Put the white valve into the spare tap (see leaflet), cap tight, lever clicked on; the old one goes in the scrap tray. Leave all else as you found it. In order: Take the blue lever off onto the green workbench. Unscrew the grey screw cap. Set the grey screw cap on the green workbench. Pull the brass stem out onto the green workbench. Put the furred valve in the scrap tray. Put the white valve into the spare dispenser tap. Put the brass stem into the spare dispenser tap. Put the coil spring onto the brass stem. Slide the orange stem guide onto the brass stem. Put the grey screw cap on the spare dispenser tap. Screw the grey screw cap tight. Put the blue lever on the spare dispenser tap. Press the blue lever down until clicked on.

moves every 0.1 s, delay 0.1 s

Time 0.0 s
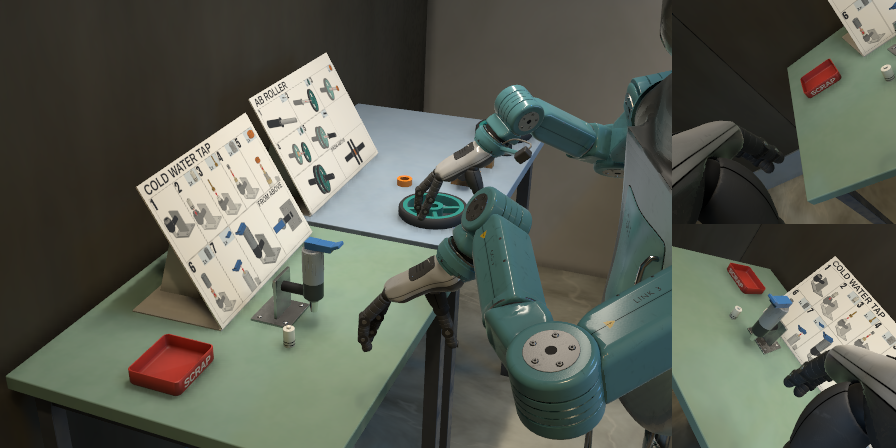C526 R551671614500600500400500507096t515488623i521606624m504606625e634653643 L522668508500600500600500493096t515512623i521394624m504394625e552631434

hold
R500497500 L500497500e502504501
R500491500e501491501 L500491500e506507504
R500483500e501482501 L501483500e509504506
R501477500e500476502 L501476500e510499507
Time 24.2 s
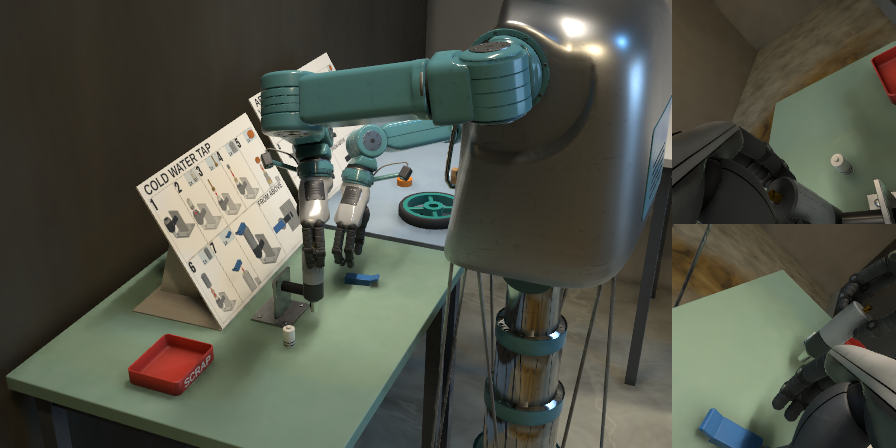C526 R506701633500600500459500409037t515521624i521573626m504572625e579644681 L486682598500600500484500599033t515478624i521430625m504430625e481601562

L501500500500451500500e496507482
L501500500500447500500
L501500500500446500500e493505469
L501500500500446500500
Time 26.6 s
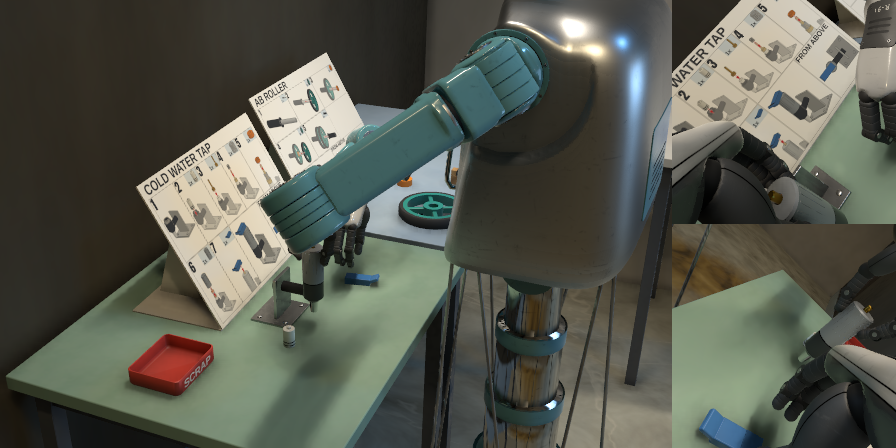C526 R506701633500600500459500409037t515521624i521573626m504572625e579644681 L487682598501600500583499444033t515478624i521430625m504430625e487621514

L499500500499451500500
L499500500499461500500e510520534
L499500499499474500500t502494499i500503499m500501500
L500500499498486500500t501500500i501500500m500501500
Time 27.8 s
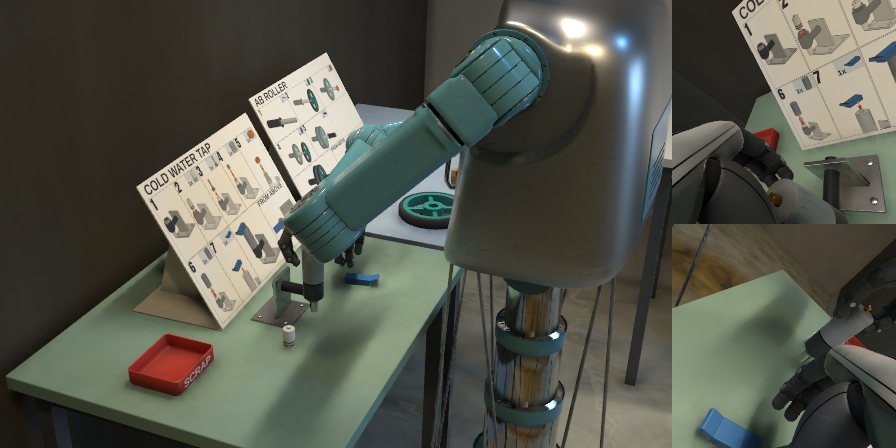C526 R506701633500600500459500409037t515521624i521573626m504572625e579644681 L486682598500600500597500524051t515486625i521421625m504421625e493635534

L500500500500512500500
L500500500500526500500
L500500499500539500500
L501500499500549500500e487471459
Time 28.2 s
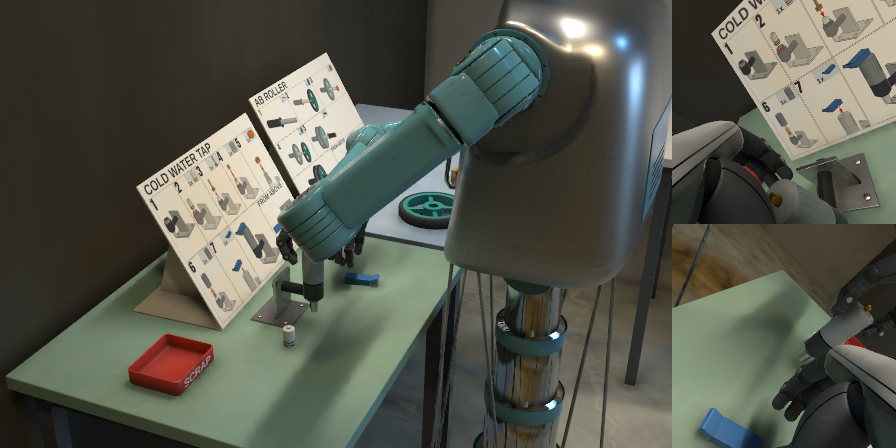C526 R506701633500600500459500409037t515521624i521573626m504572625e579644681 L486682598500600500599500490051t515487625i521421625m504421625e490630526

L501500500500553500500
L501500500500554499500
L501500500501555499500e493463467
L501500500501555499500
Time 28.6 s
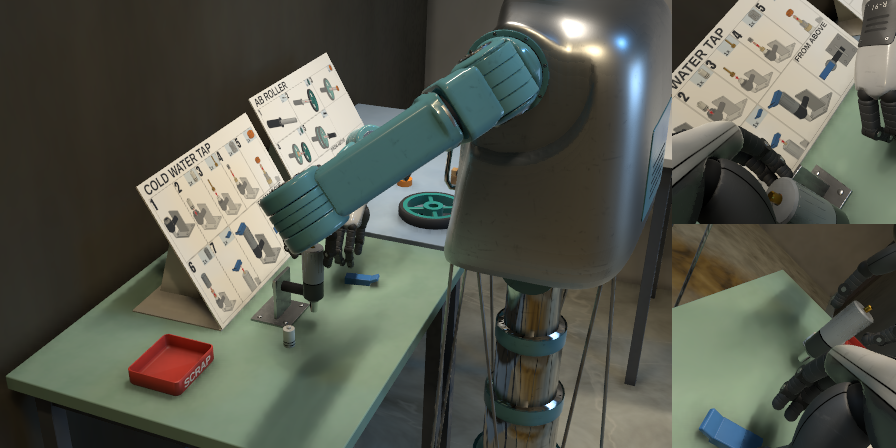C526 R506701633500600500459500409037t515521624i521573626m504572625e579644681 L487682598500600499570499429051t515487625i521421625m504421625e486620513

L500500499501550499500
L500499500501544499500
L500499500501539499500e483461516
L500499501501532499500
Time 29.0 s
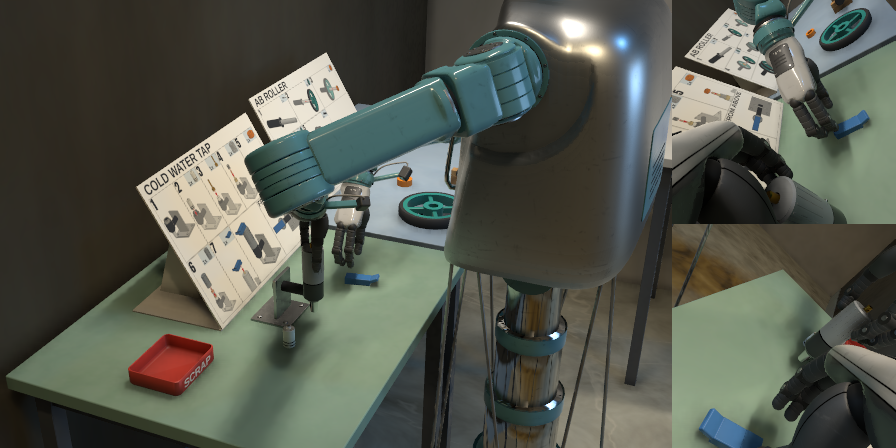C526 R506701633500600500459500409037t515521624i521573626m504572625e579644681 L487682598500600500506500400051t515487625i521421625m504421625e482605508

L497499500500525500500e488471522
L497499500499522500500e495491513
L499500500500523500500
L501500500500528500500e503523502
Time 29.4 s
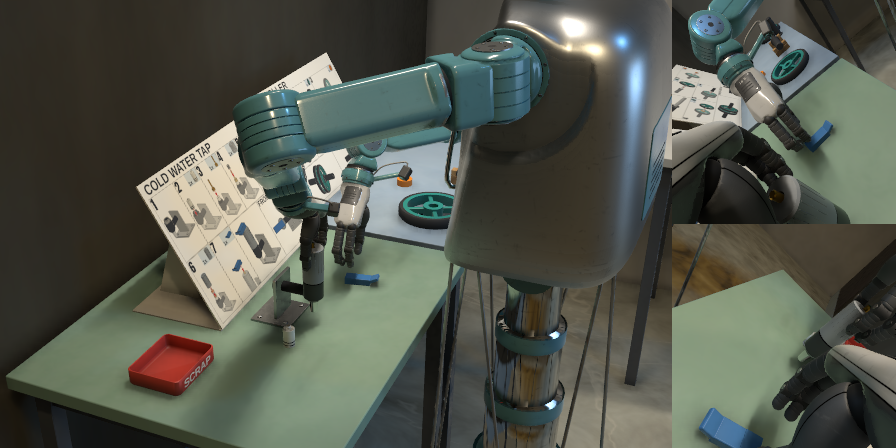C526 R506701633500600500459500409037t515521624i521573626m504572625e579644681 L487682598500600499469499405051t515487625i521421625m504421625e477594516

L500500500500537500500
L500500499500545499500
L501499500500551499500
L501500500500553500500
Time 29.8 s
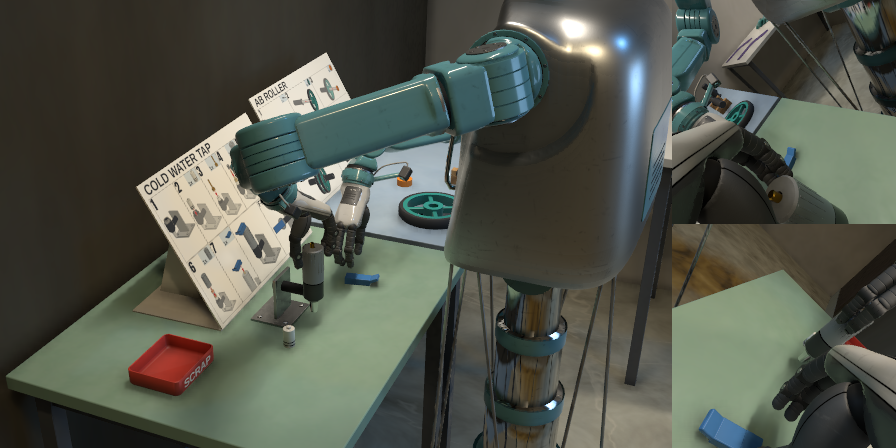C526 R506701633500600500458500409037t515521624i521573626m504572625e579644681 L487682597500600500422500437051t515487625i521421625m504421625e478603520

L500500500500554501500e497504548
L499500500500555501500
L499500500500555501500e502498548
L499501499499554501500
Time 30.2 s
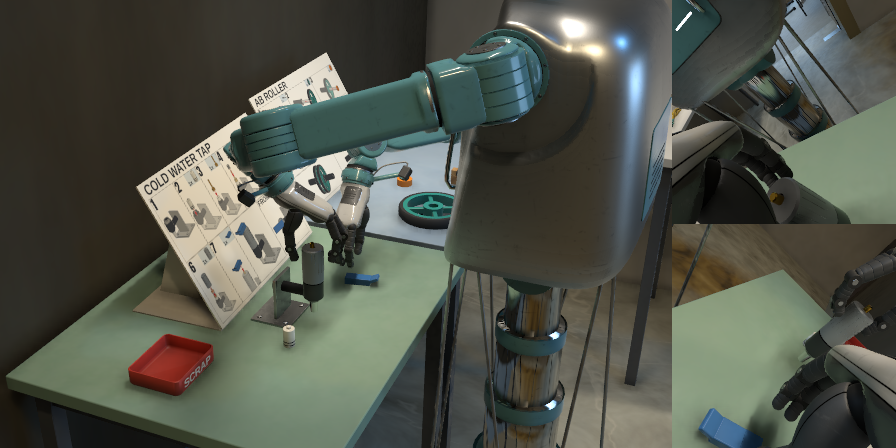C526 R506701633500600500459500409037t515521624i521573626m504572625e579644681 L487682598501600501401501512051t515487625i521421625m504421625e477605539

L498501499499554502500e505494541
R500500500 L498501500499555502500t500495500i500503500m500503500
L498500500500555501500t500493500i500505500m500505500
L498500500500552501500i500505500e504489522
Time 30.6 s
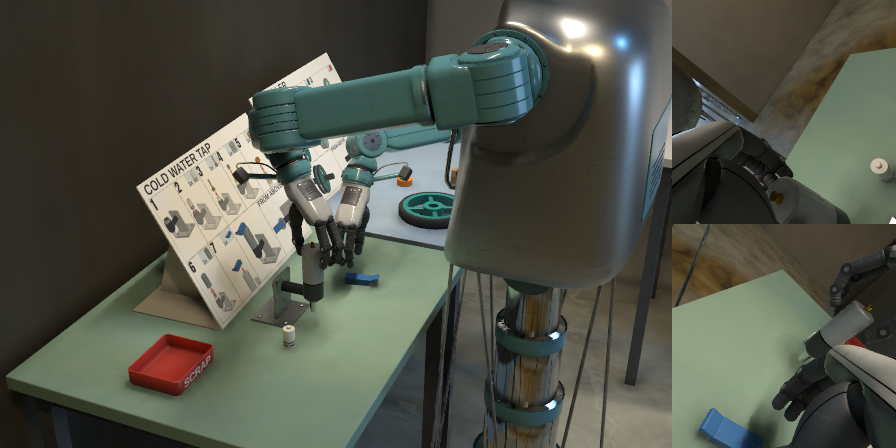C526 R506701633500600500459500409037t515521624i521573626m504572625e579644681 L487682597501600500439500579048t515485625i521422625m504422625e479604556

L498500500500543501500t500495500i500505500m500504500
L499500500500531501500t500496500i500505500m500504500
L500500500500516501500t500499500i500505500m500504500
Lt500501500i500505500m500504500
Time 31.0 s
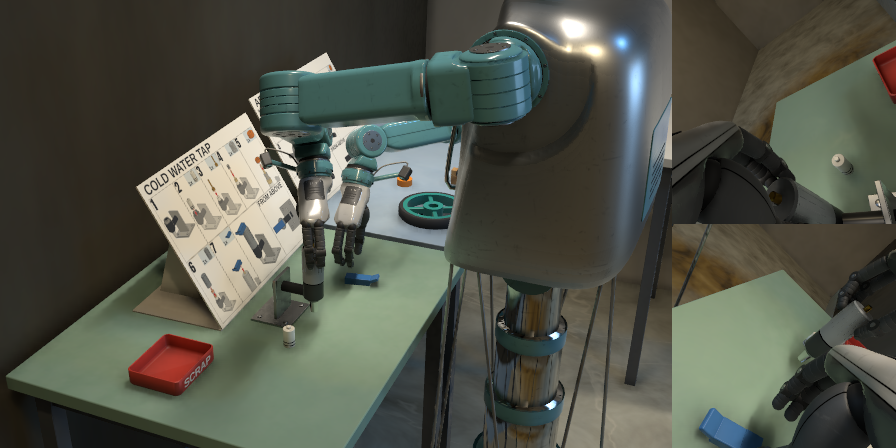C526 R506701633500600500459500409037t515521624i521573626m504572625e579644681 L486682597500600500492500600036t515480625i521429625m504428625e481600562

Li500501500m500504500
L500500500500500500500i500499500m500504501
Lt500498500i500501500m500499500
L500500500500497500500t500493499i500505499m500501499
L500500500500484500500t500489498i500507499m500502499
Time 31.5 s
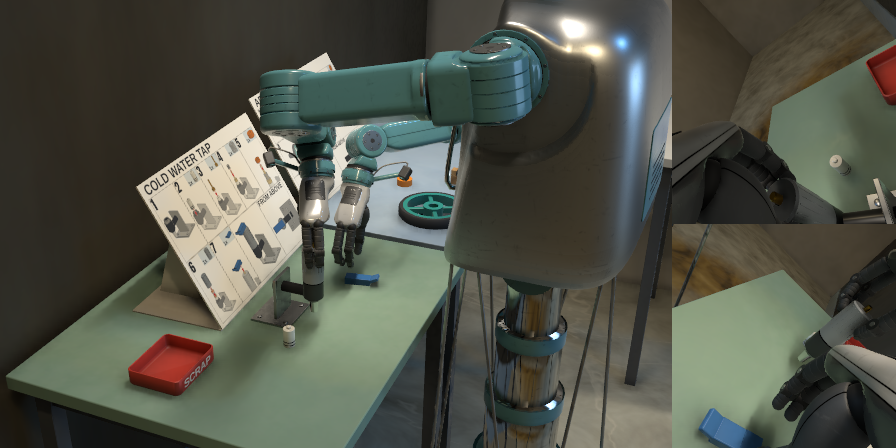C526 R506701633500600500459500409037t515521624i521573626m504572625e579644681 L486682597500600500493500600036t515481625i521429626m504431626e481600562

L500500500500470500500t500493499i500505499
L500500500500457500500t501492499i499506499m500503499e498507488
L501500500500450500500t502491499i499507499m500504499
L501500500500447500500
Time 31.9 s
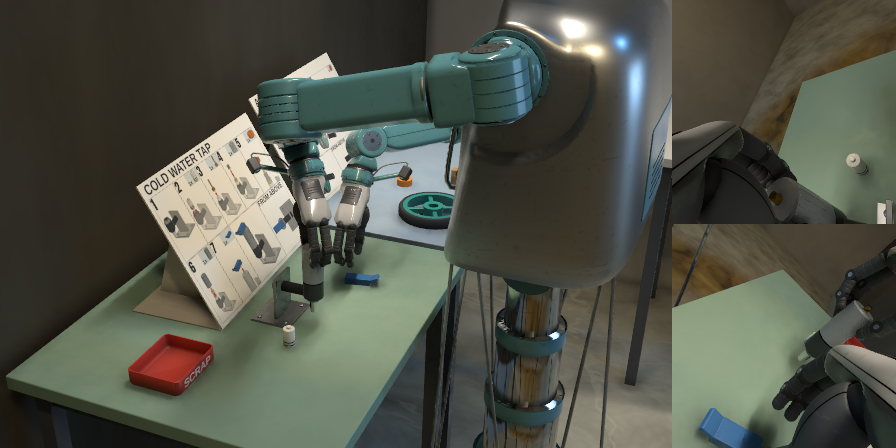C526 R506701633500600500459500409037t515521624i521573626m504572625e579644681 L487682597500600500446500584034t514479625i521430626m504430625e480603557

L501500500500446500500t502491498i500507498e494506467
L500500500500446500500
L500500501500447500500t501490498e495500459
L500500501501447500500t501488498i499508498
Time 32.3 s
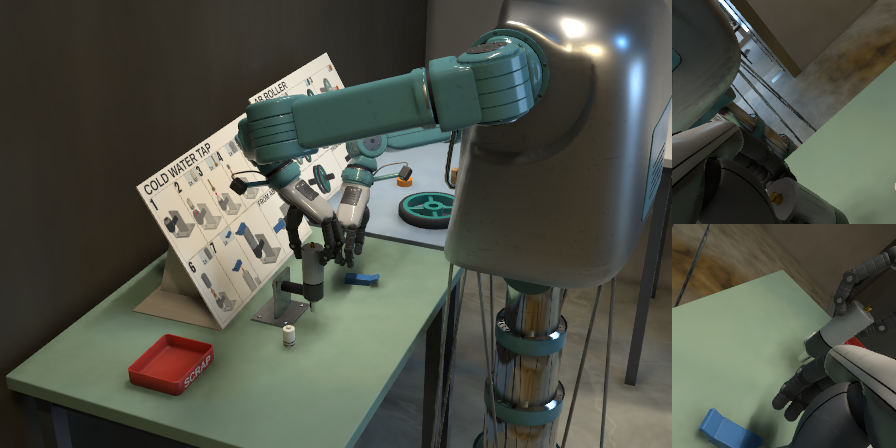C526 R506701633500600500459500409037t515521624i521573626m504572625e579644681 L487682597500600499402500520033t515479624i522431625m504431625e477605542

L500500500501446500500i499509498m500504499
L500500500501446500500e503497451
L499500501500448500500
L499500501500452500500
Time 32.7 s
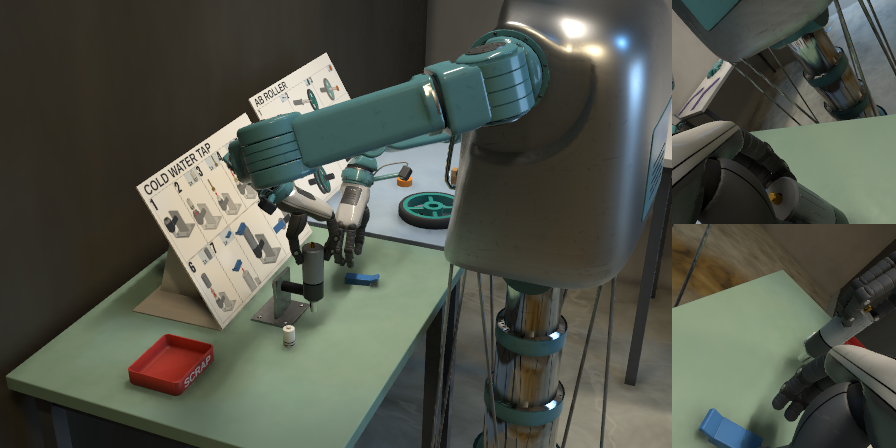C526 R506701633500600500459500409037t515521624i521573626m504572625e579644681 L487682598500600500412499453033t515479624i521431625m504431625e477605527

L499500500501456500500e503484472
L499500500501462501500
L499500500500469500500e499482492
L499500500500474500500
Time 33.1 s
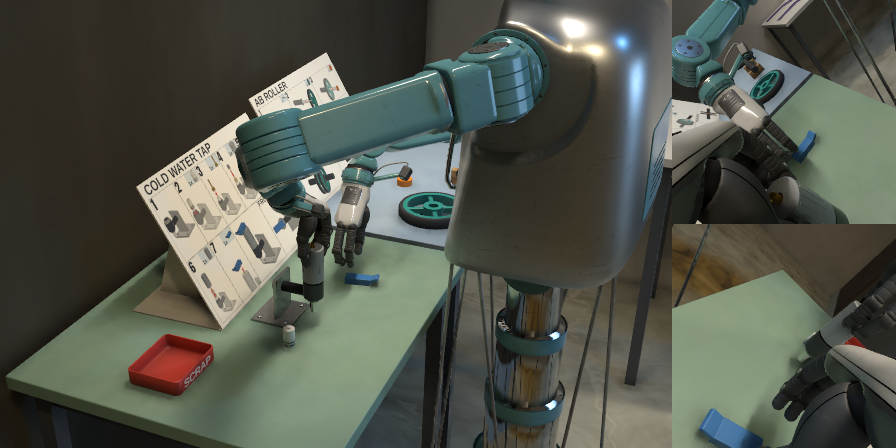C526 R506701633500600500459500409037t515521624i521573626m504572625e579644681 L487682598500600499459499409033t515478624i521431625m504431625e478599515

L500500500500476500500
L501500500500474500500
L501501500500467500500
L500500500500461500500
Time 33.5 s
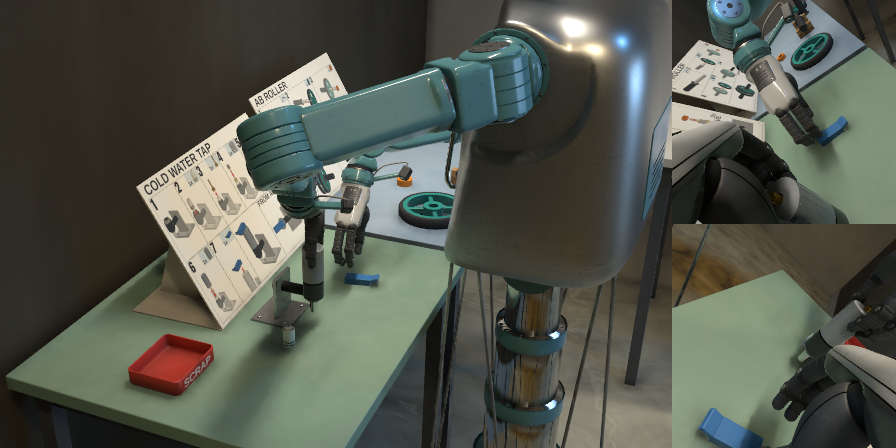C526 R506701633500600500459500409037t515521624i521573626m504572625e579644681 L487682598500600499502499400033t515479624i521431625m504431625e481603509

L499500500500455500500e513534495
L499500500500449501500
L499500500500446501500
L499500500500446501500e506534531
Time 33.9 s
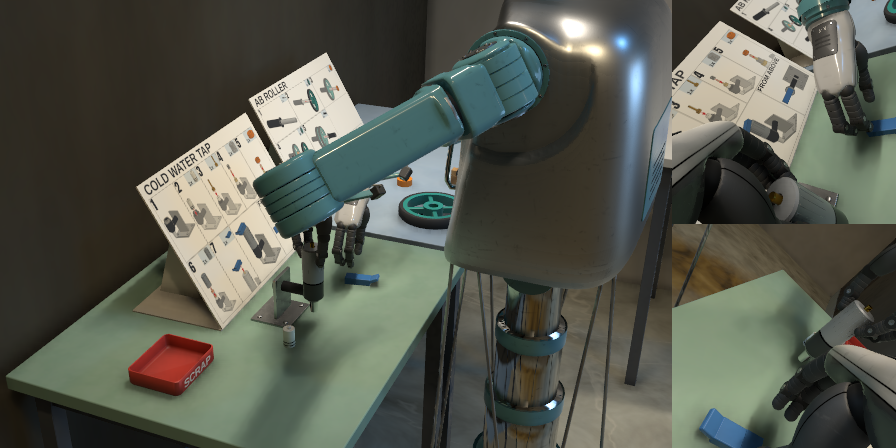C526 R506701633500600500458500409037t515521624i521573626m504572625e579644681 L487682598501600499557499418033t515479625i521431625m504431625e485614509

L499500500500446500500
L499500500499445500500
L499500499499452500500t502487497e511527542
L500500499499463501500i499507498m500503499
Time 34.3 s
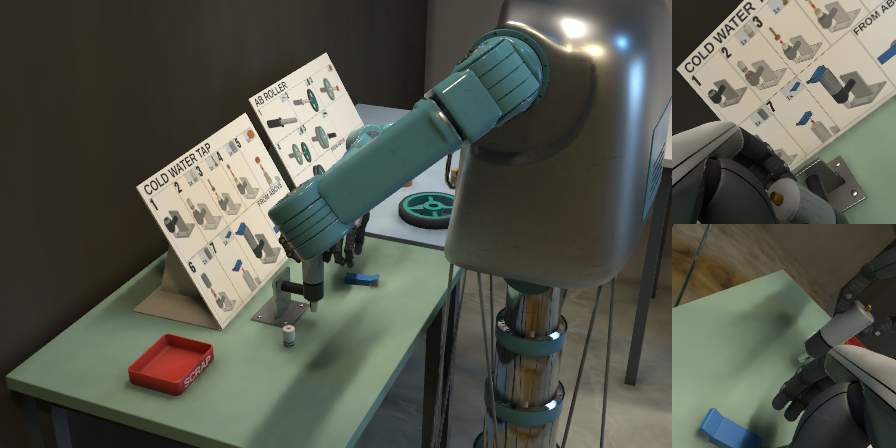C526 R506701633500600500459500409037t515521624i521573626m504572625e579644681 L486682598501600501599499483033t515479625i521432625m504432625e489629523

L500500499499475501500t501494499i500503499m500501499
L501500500499487500500t500500501i500499500m500499500
L500500500499495500500t500501500i500499500
Lt500501500i500498500m500498500
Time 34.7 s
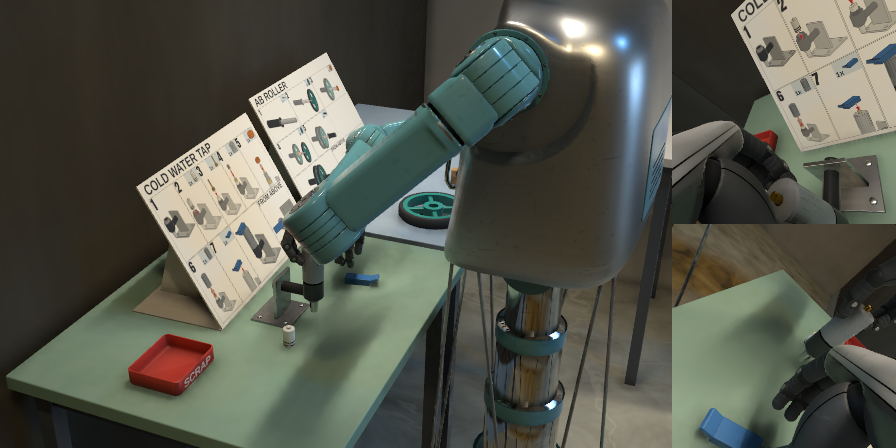C526 R506701633500600500459500409037t515521624i521573626m504572625e579644681 L486682598500600501597500523034t515480625i522431625m504431625e493634533

L501500500t500502499i500498500m500497500
Lt500503500i500497500m500496500
Lt501507500i500491500m500491500
Lt501504500
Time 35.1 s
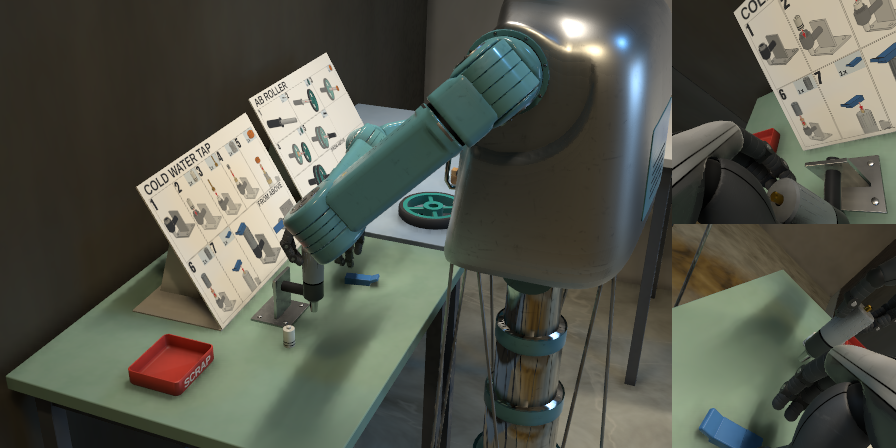C526 R506701633500600500459500409037t515521624i521573626m504572625e579644681 L486682598500600500597500524041t514484625i521428625m504427625e493635533

hold
hold
L500500500500515500500t500499500
L500500500500530500500e489483476
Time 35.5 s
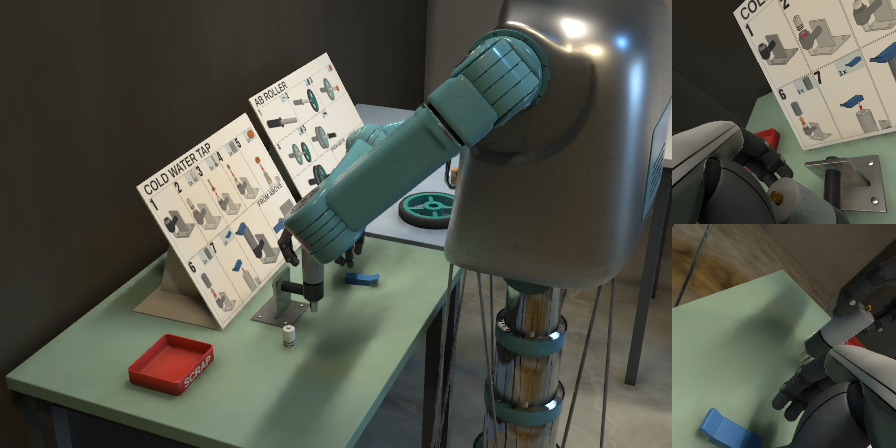C526 R506701633500600500459500409037t515521624i521573626m504572625e579644681 L486682598500600500598500522051t515487624i521420625m504421625e492634532

L500500500500542500500
L500500500500550499500
L501500500500554499500e490466457
L501500500501554500500
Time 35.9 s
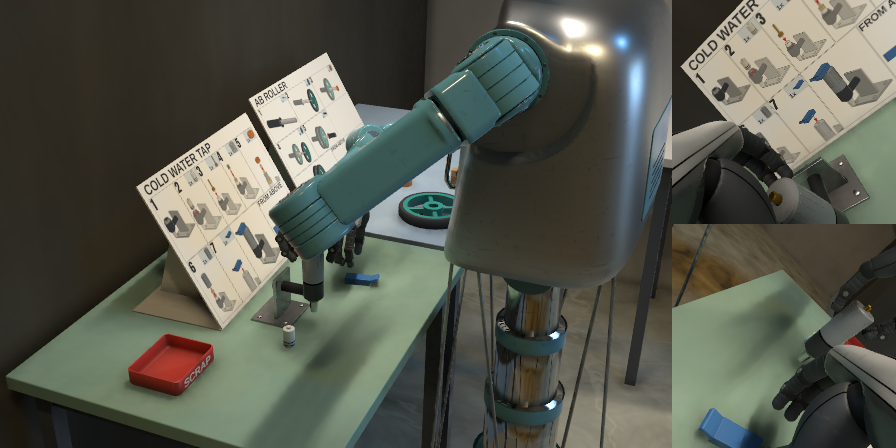C526 R506701633500600500459500409037t515521624i521573626m504572625e579644681 L486682598500600499591500458051t515486624i521420625m504420625e487622516

L501500500501554499500
L501500499500554499500e491463481
L500499500501548499500
L499499500501542499500
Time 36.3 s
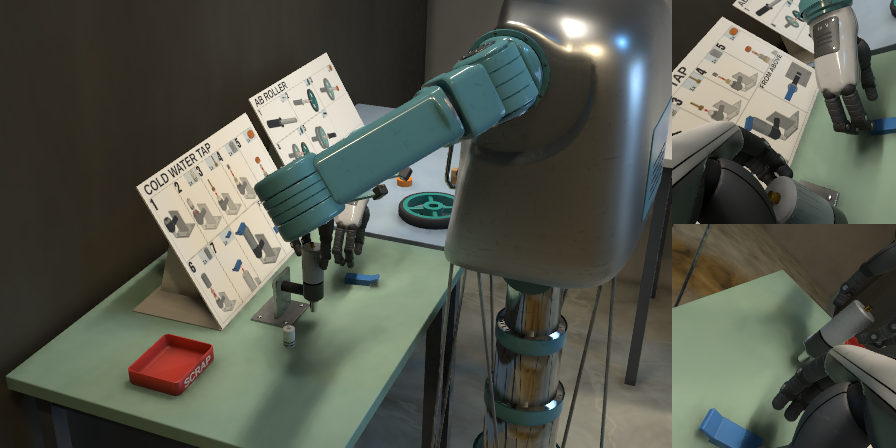C526 R506701633500600500459500409037t515521624i521573626m504572625e579644681 L487682598500600499534499406051t515486624i521420625m504420625e483607508

L500499500501538499500
L499498501501531499500
L497499501500525500500
L498500500500523500500e495492512
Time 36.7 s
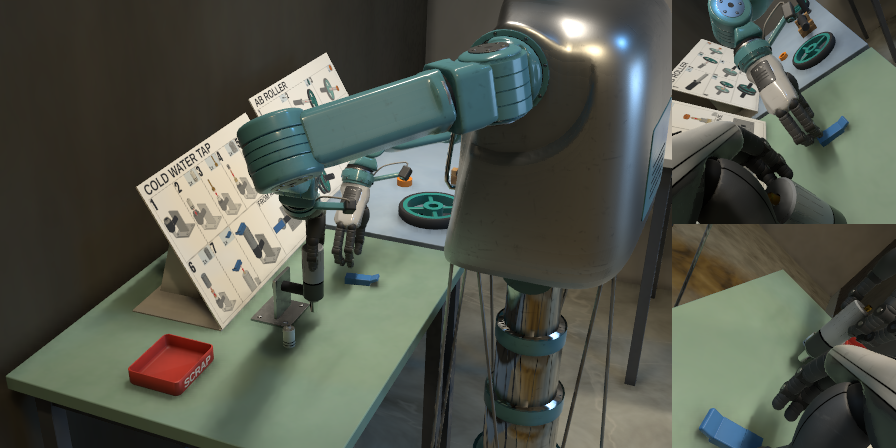C526 R506701633500600500459500409037t515521624i521573626m504572625e579644681 L487682598500600500484500401051t515486624i521420625m504420625e477594515

L499500500500523500500e501511503
L501500499500530500500e504525501
L501500499500540500500
L501500500500547499500
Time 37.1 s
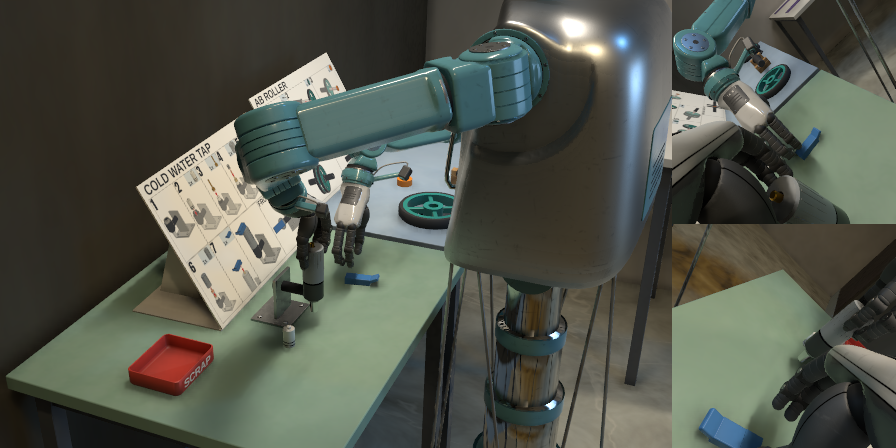C526 R506701633500600500459500409037t515521624i521573626m504572625e579644681 L487682597500600500446499416051t515486624i521420625m504420625e478602518

L500499501500551500500
L500500500500553500500
L500500499500554500500e497502549
L500500500500555501500
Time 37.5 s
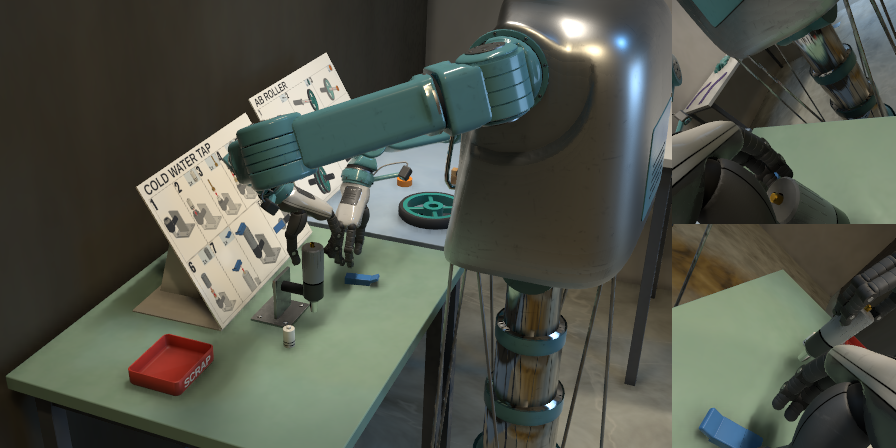C526 R506701633500600500459500409037t515521624i521573626m504572625e579644681 L487682597500600500406500466051t515486624i521420625m504420625e477605530

L498500500500555501500
L498501499499554501500e504495545
L498501499499554502500
L498500500500555502500t500495500i500504500m500504500e505488535
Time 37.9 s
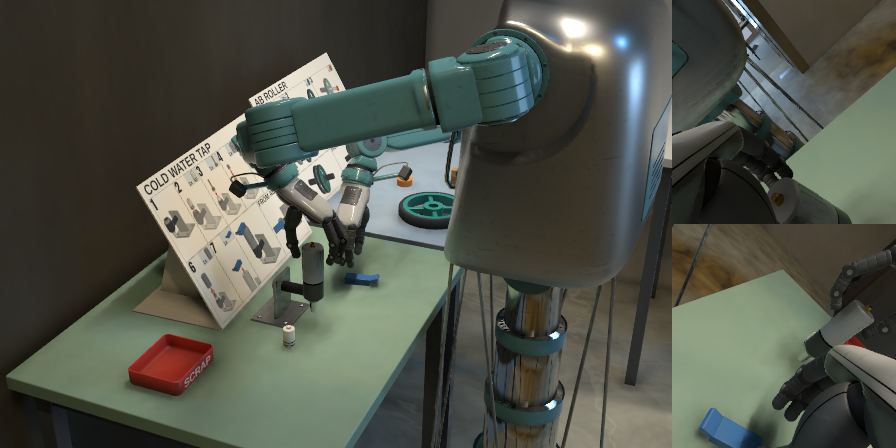C526 R506701633500600500459500409037t515521624i521573626m504572625e579644681 L487682597502600501410501544051t515486624i521420625m504420625e478605549

L499500500500555501500i500505500m500505500
L498500500500551501500t500495500i500505500e504488522
L499500500500541501500t500496500i500505500m500505500
L499500500500528501500t500496500i500505500m500505500
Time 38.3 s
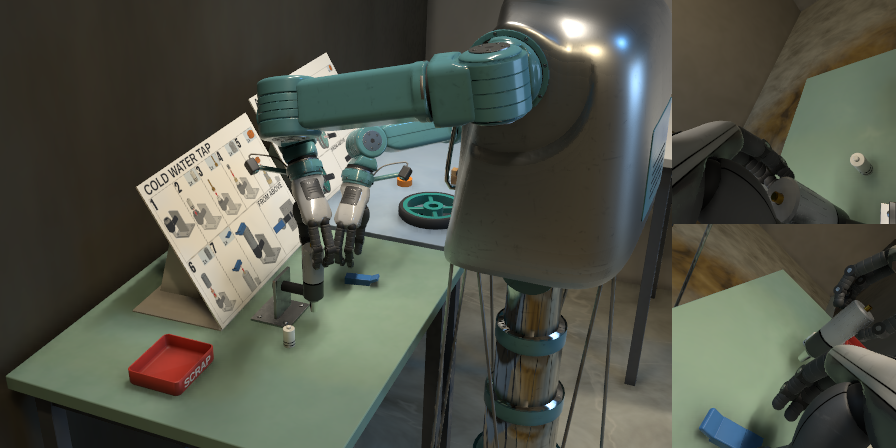C526 R506701633500600500459500409037t515521624i521573626m504572625e579644681 L487682597501600500475500597041t515481625i521425625m504425625e481599562

L500500500499513501500t500496500i500505500m500505500
L500500500t500501500i500505500m500505500
L500500500500500500500i500505500m500505500
Lt500498500i500501500m501500500
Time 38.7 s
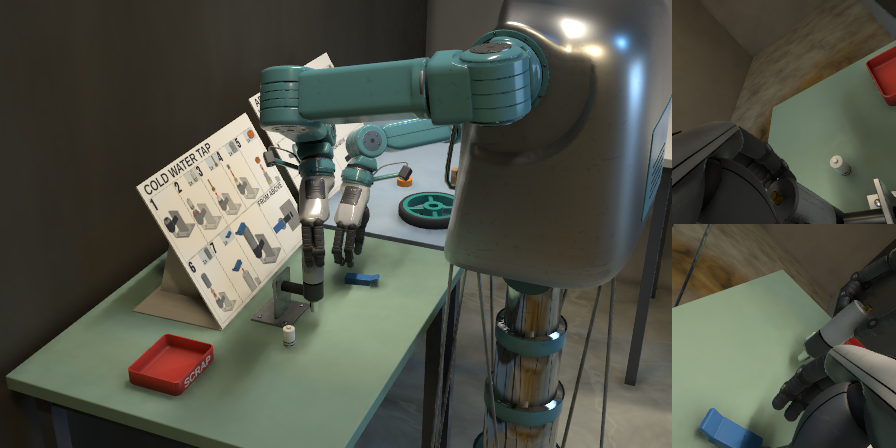C526 R506701633500600500459500409037t515521624i521573626m504572625e579644681 L486682597500600500493500600035t516480625i522430626m504431625e481599563

Lt500491498i499502499m500500499
L500500501500494500500t500486497i499505498m500501499
L500500500500481500500t500486497i499507498m500503499
L501500499500467500500t501488498i500508498m500504499
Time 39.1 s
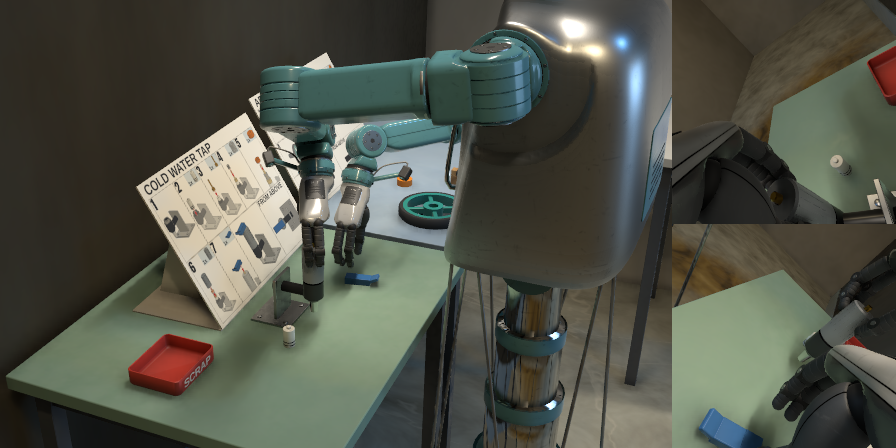C526 R506701633500600500459500409037t515521624i521573626m504572625e579644681 L486682598500600500490500599033t515478624i521430625m504430625e481599563

L501500499500455500500e497506486
L501500500500448500500m500504499
L501500500500446500500
L501500500500446500500e493505466
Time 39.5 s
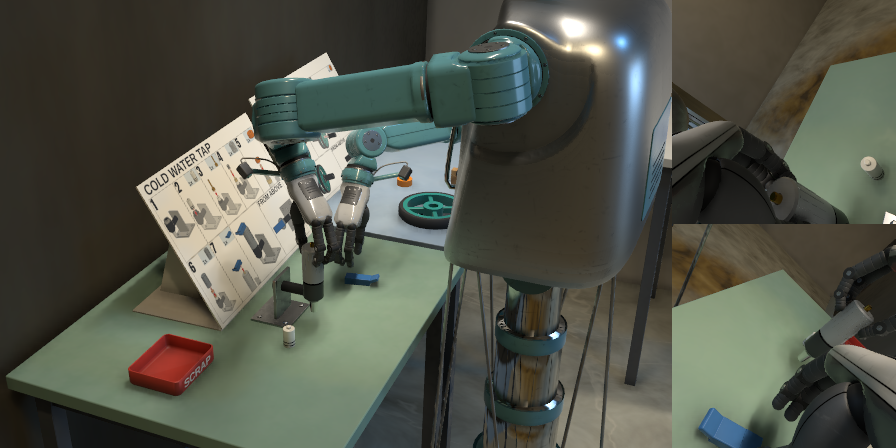C526 R506701633500600500459500409037t515521624i521573626m504572625e579644681 L487682597500600500427500568032t515478624i522431625m504431625e479603554

L501500500500446500500
L501499501500446500500
L500500501500446500500e498499453
L500500501501446500500
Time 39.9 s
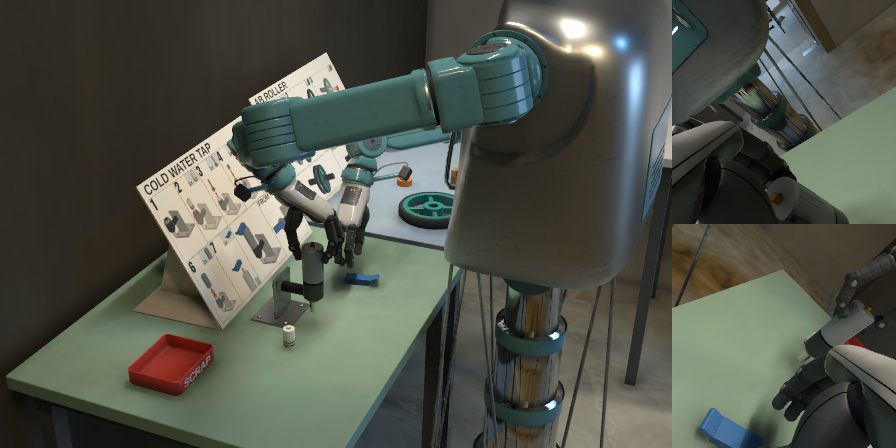C526 R506701633500600500458500409037t515521624i521573626m504572625e579644681 L487682597500600499400500495033t515478624i522431625m504431625e476604536

L500500501501446500500e503494453
L500500501501448499500
L499500501500454500500
L499500501500459500500e501482480
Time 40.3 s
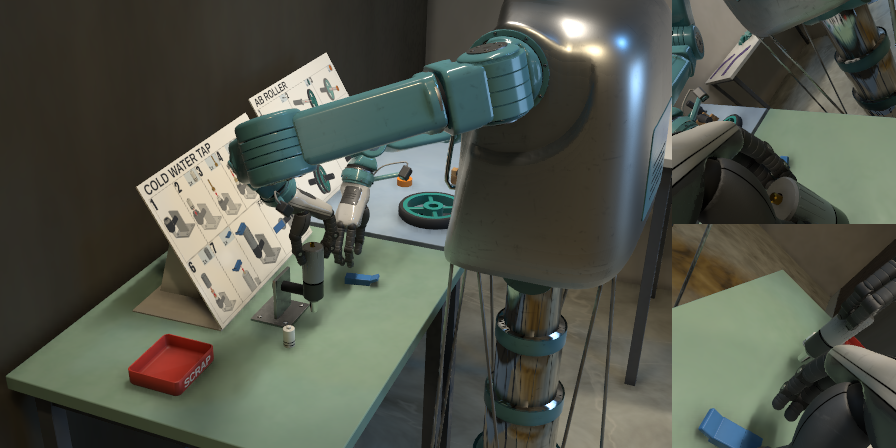C526 R506701633500600500459500409037t515521624i521573626m504572625e579644681 L487682598500600500432500427032t515478624i522431625m504431625e478601519

L499500501500463500500
L499500500501469499500e500486492
L500500500501473499500e505504486
L501500501500474499500e511523480
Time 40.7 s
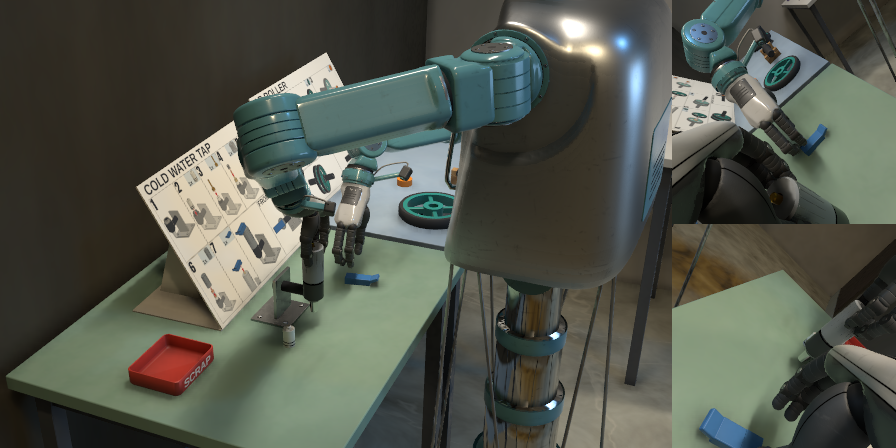C526 R506701633500600500459500409037t515521624i521573626m504572625e579644681 L487682598500600500476500403032t515478624i522431625m504431625e478596514

L501500501500470500500e517536477
L500500500500462500500
L499500500500455500500t504488498
L498500501500450501500
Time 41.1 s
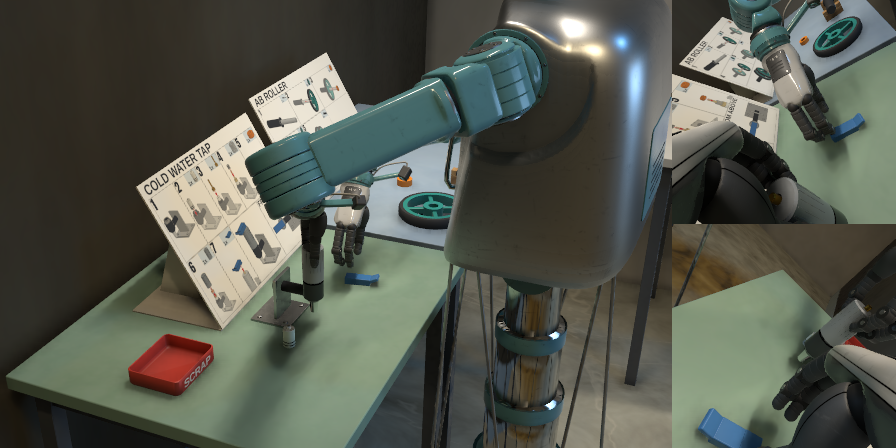C526 R506701633500600500459500409037t515521624i521573626m504572625e579644681 L487682598501600500516499401032t514478624i522431625m504431625e483607507

L498500500500447501500
L498500500500445501500e508536529
L499500500500444500500
L499500500499444500500
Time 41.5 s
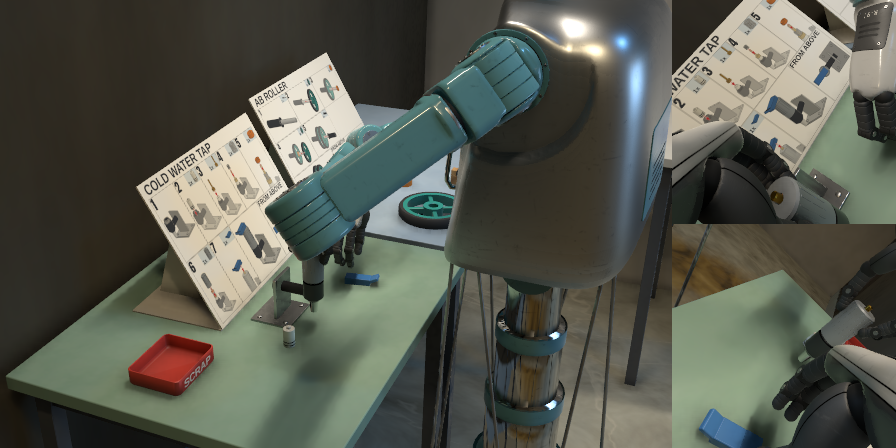C526 R506701633500600500459500409037t515521624i521573626m504572625e579644681 L487681598501600501585500448032t517478625i522431625m504431625e489626516

L499500500499447500500e512531547
L500500500499456501500
L500500500498467501500t500488498e501506533
L500499500498482500500e493493521
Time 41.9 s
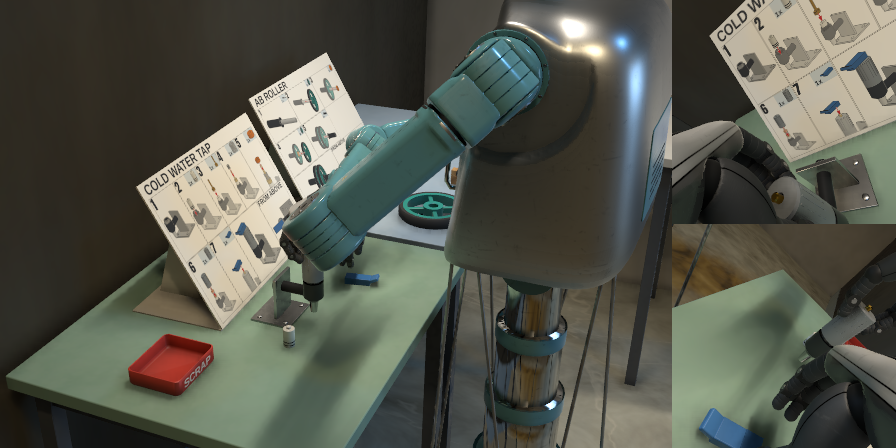C526 R506701633500600500459500409037t515521624i521573626m504572625e579644681 L486681598500600501599500516032t517478625i522431625m504431625e493635532

L500497500499494500500e492490510
L500496499e492491504
L500495499e492491503
L500496500e495493503
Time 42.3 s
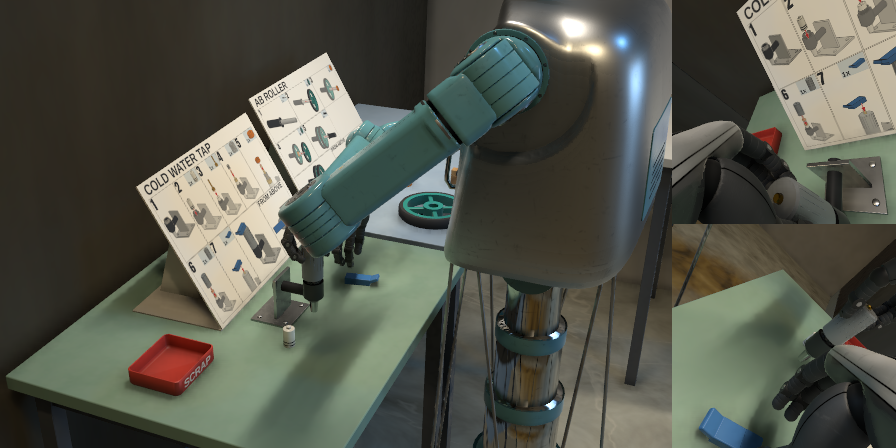C526 R506701633500600500459500409037t515521624i521573626m504572625e579644681 L486680598500600501597500526032t516478625i522431625m504431625e490631535

hold
hold
hold
hold
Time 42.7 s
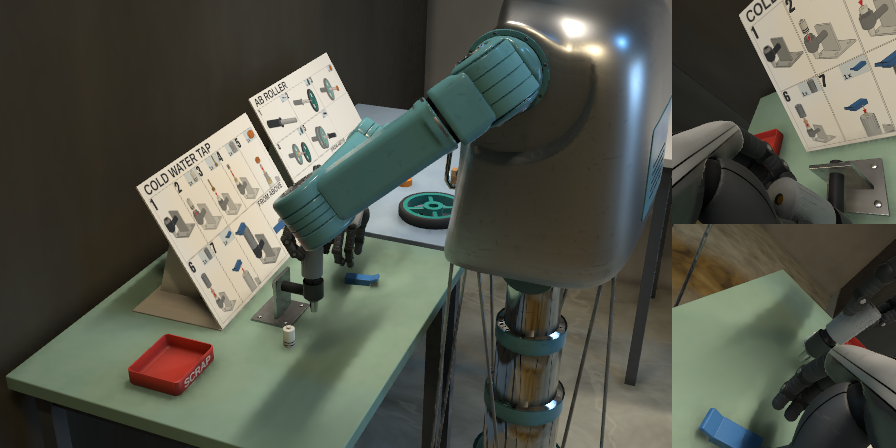C526 R506701633500600500459500409037t515521624i521573626m504572625e579644681 L486679598500600500597500526032t516478625i522431625m504431625e489630535

L501496500e495493502
L501492499e490486503
L500487499500505500500e489484499
R500499500i500499499 L500483499500511500500
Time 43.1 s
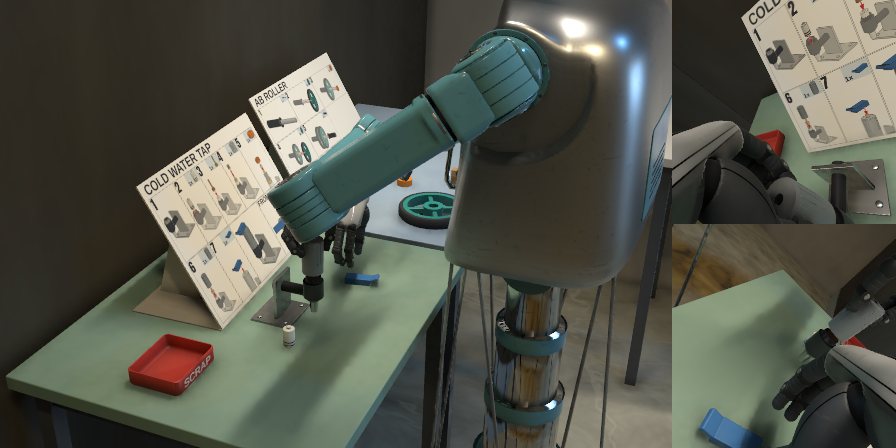C526 R506701633500600500459500409037t515521624i521573626m504572625e579644681 L486677598500600500597500525032t516478625i522431625m504431625e487627536

R500492500t500501500i500500499 L500478499500515500500
R499484499i499500500 L501475500500517500500t499488497i499507499
R498474496 L500473500500519500500
R496467492 L498473498500519499500
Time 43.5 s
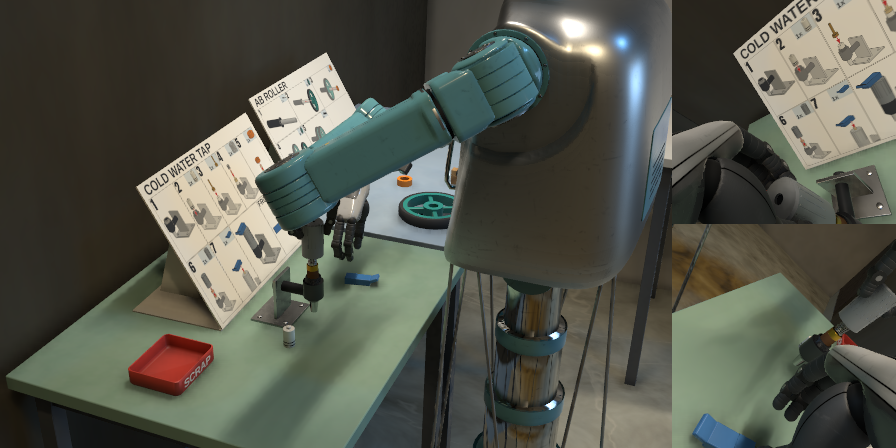C526 R505695632500600500458500409036t515521624i521573625m504572625e578643682 L487666598500600500600500498032t515478624i521430625m504431625e482619530

R492460485 L493481486500518499500
R488456476i501500500 L488492473500518500500e501476451
R485457468 L484506463500519500500e510477438
R482462463 L482518460500519500500e519480434
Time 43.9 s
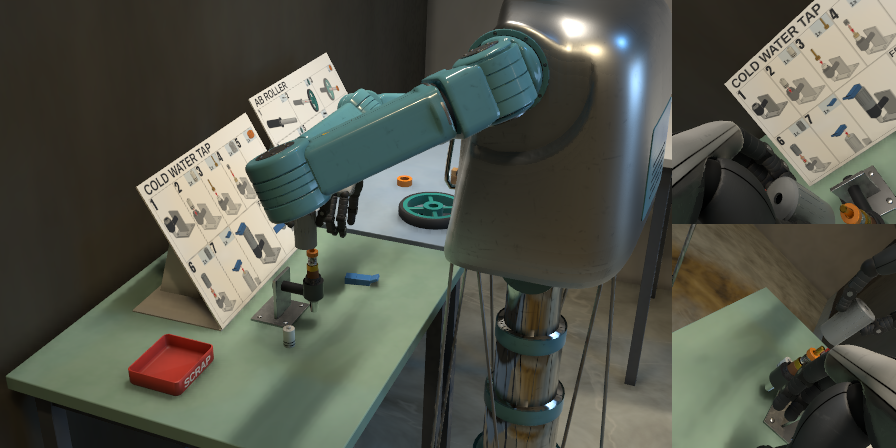C526 R501679625500600500458500409036t515521624i521572625m504572625e572640682 L483661590500600500597500474032t515478624i521430625m504431625e481612518

R479469459 L483526459500518500500e526483439
R478476456 L483529461500518500500e528483447
R479487458 L483531462500519499500
R482496463 L483532462501519500500
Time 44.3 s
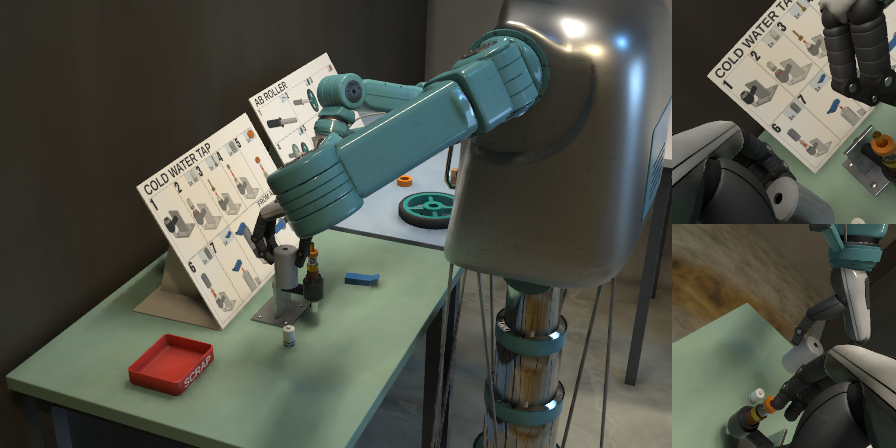C526 R491667605500600500459500409036t515521624i522572625m504572625e555635668 L474674571500600499584499446032t515478624i521430625m504431625e493602488

R487507474 L484534464501518500500
R492513485 L485535466500518500500
R497513494 L486536469500519500500
R499507498 L488535473501519500500
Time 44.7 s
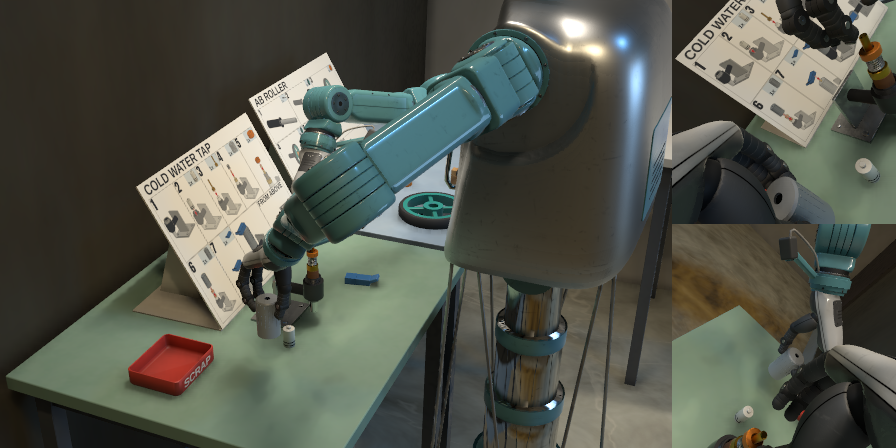C526 R487670598500600500459500409036t515521624i522572625m504572625e551634662 L468687558500600499568499427032t515478624i521430625m504431625e499599481

R499503500 L492532480501519499500t502489498i500508498
L495528489500518500500
L497521496500516501500
L499515499500513500500
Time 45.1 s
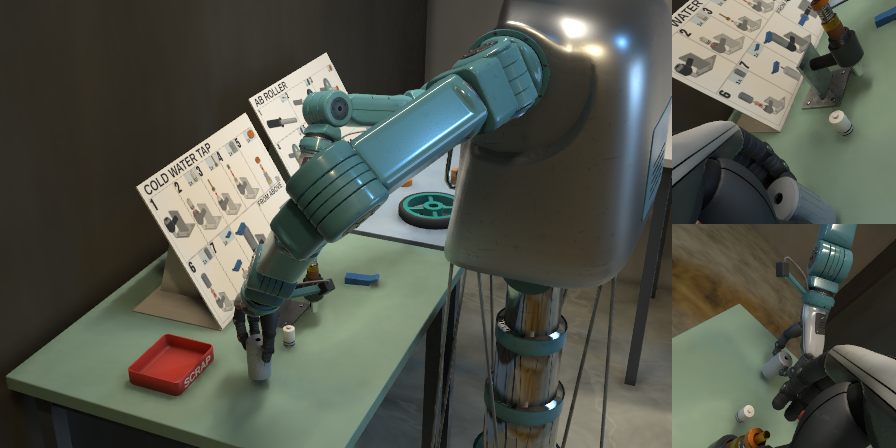C526 R487671597500600500459500409036t515521624i522572625m504572625e552635661 L465701551500600500546500411032t516478624i521431625m504431625e497600483

L499509499500508500500
L499506500
hold
L501501500
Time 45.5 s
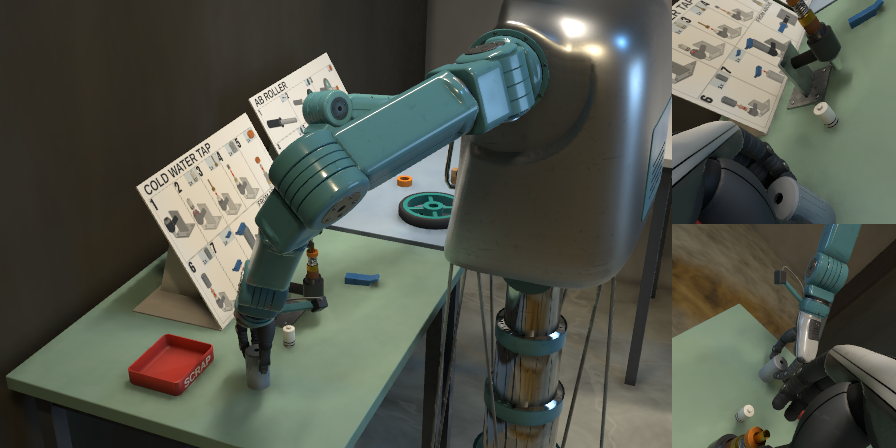C526 R487671597500600500459500409036t515521624i522572625m504572625e552635661 L465704551500600500537500407032t516478624i521431625m504431625e492599489

hold
hold
R501503500 Lt500491499i499506499
R501507500 L500501500t500497500i500502500m500501500
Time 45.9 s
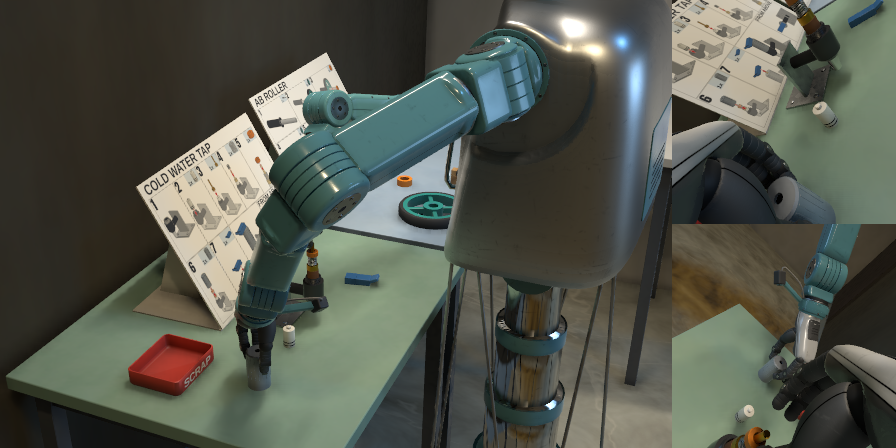C526 R487671598500600500459500409036t515521624i522572625m504572625e552635661 L465704550500600500537500407032t516478624i521431625m504431625e492599489

R500511500 L500500500t500501500i500499500m500499500
R500514500 Li500498500m500498500
R500518500 L500498500t500501500i500498500m500498500
R500522500t500502500i500497500m500498500 L500495500t500502500i500498500m500497500
